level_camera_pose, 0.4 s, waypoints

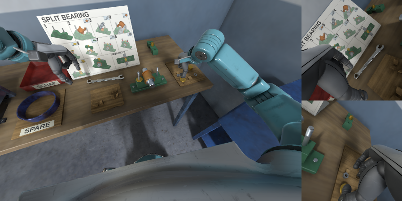R 154 369 409, 0 100 0, -6 0 100, 27, tips 16 18 107, 16 76 107, 6 43 74. L -293 268 288, 0 100 0, -1 0 -100, 40, tips 16 -9 124, 15 -84 126, 6 -43 74. Base. Camera 448, 0 85 53, 100 0 0
R538592352500600500494500600027t500500500i500500500m500500500 L427567322500600500499500400040t500500500i500500500m500500500 B500500500

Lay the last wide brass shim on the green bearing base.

R547605354500600500501500600027
